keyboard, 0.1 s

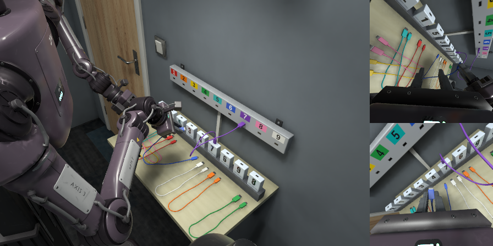R -23 626 730, 50 76 41, 20 36 -91, 15. L -172 647 819, 72 66 -21, 58 -74 -33, 36. Base. Camera 796, 0 63 77, 100 0 0

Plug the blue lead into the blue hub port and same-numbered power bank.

R> a2 r21 s10 i3 e3 j2 x14
